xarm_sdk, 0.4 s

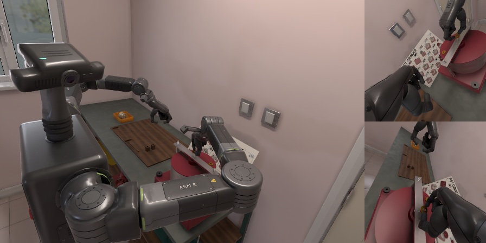R 502 19 289, 0 1 -100, 43 90 0, 7, tips 18 31 106, 18 62 108, 6 45 64, -10 42 57, -22 42 52. L 465 268 333, 0 0 -100, -89 46 0, 15, tips 17 -26 106, 17 -68 108, 6 -44 74, -10 -40 66, -21 -39 60. Base. Camera -46 -549 812, 56 71 -43, 80 -59 8
right.set_servo_cartesian([501.8, 18.6, 289.2, 179.8, -0.3, 154.4])
right.set_gripper_position(62)
right.move_thumb(17.5, 31.2, 106.3)
right.move_index(17.9, 61.9, 107.6)
right.move_middle(6.4, 44.6, 64.2)
right.move_ring(-10.5, 41.8, 57.4)
right.move_little(-22.0, 41.6, 52.0)
left.set_servo_cartesian([464.5, 268.4, 332.5, -179.9, -0.1, -117.7])
left.set_gripper_position(134)
left.move_thumb(17.1, -25.8, 106.3)
left.move_index(17.3, -68.3, 107.5)
left.move_middle(5.7, -43.7, 74.2)
left.move_ring(-9.9, -40.0, 65.7)
left.move_little(-21.4, -38.9, 60.1)
base.move(0.0, 0.0, 0.0)

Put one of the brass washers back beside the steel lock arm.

right.set_servo_cartesian([502.6, 18.9, 284.1, 180.2, 0.0, 154.0])
right.set_gripper_position(27)
right.move_thumb(17.5, 33.3, 104.8)
right.move_index(18.0, 57.9, 105.8)
right.move_middle(6.4, 44.7, 64.2)
right.move_ring(-10.6, 41.9, 57.3)
right.move_little(-21.6, 41.6, 51.9)
left.set_servo_cartesian([464.8, 268.6, 332.4, -179.9, -0.1, -117.6])
left.set_gripper_position(137)
left.move_thumb(17.2, -25.8, 106.3)
left.move_index(17.1, -68.6, 107.7)
left.move_middle(5.7, -43.8, 74.3)
left.move_ring(-10.0, -40.0, 65.9)
left.move_little(-21.0, -38.2, 59.6)
base.move(0.0, -0.1, 0.0)
